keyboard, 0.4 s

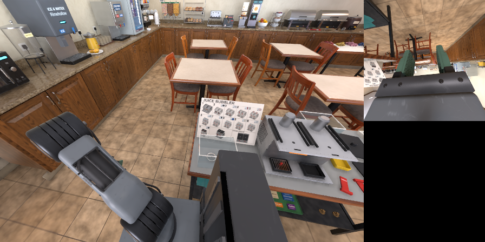R -388 713 403, 10 77 63, -99 0 15, 50. Base. Head -83 43. Camera 1530, 0 68 73, 100 0 0

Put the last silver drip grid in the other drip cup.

> w1 B 53 -3 -5.8
